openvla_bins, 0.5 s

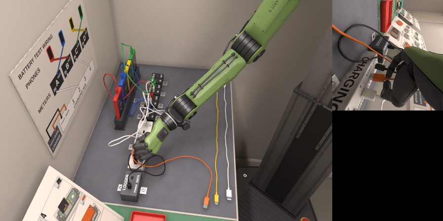R -109 131 913, -86 31 40, -9 68 -72, 0, tips 18 35 107, 21 55 107, 6 44 69, -10 40 61. Base. Camera 824, 0 -69 -73

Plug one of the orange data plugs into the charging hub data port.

129 126 129 131 128 128 0 128 128 128 128 128 128 128 128 125 128 129 125 128 128 128
